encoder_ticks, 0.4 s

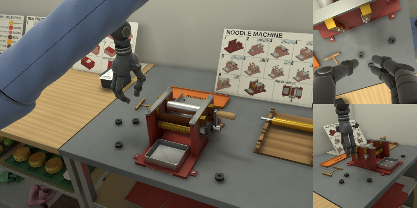R joints -14 123 2 119 -61 20 5, 568 -581 161, 2 1 -100, -56 83 0, 31, tips 0 -27 177, 15 26 178, -15 26 178. Torso joints 661. Base. Camera -506 -666 760, 85 -1 -52, -7 -99 -11
1887,3442,2073,3403,1356,2278,2105,31,0,-27,177,15,26,178,-15,26,178,661,0,0,2048

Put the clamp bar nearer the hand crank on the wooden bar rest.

2048,3485,1888,3382,1367,2336,2250,31,0,-28,177,15,25,178,-15,26,178,661,0,0,2048
